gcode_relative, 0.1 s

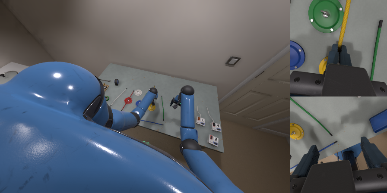R 530 37 235, 0 0 -100, 0 -100 0, 94. L 584 300 65, 27 14 -95, 46 -89 0, 7. Camera 87 41 938, 45 32 -83, 58 -81 0

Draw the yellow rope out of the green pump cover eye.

T2 G91 G1 X-1.4 Y-1.1 Z-7.6 A-0.7 B1.0 C-0.1 S0.0
